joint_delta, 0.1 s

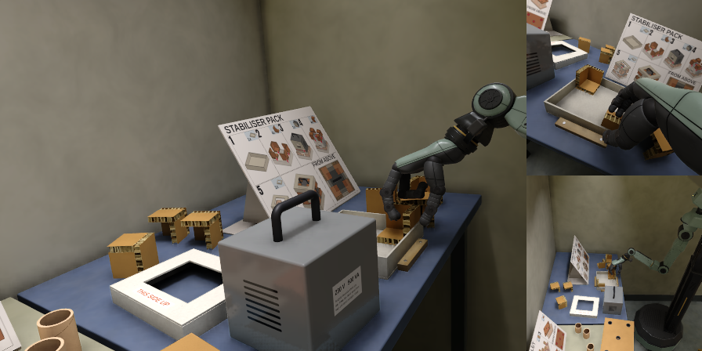R joints 0 5 106 28 -76 -13, 584 130 66, -4 31 -95, 93 35 8, 41, tips 19 26 149, 31 86 150, 8 86 150, -13 49 79. Torso joints 689. Base. Camera 58 786 354, 83 -51 -22, -54 -84 -10

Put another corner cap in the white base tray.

R500503510499488506501t500500500i500500500m500500500r500500500 B500500500
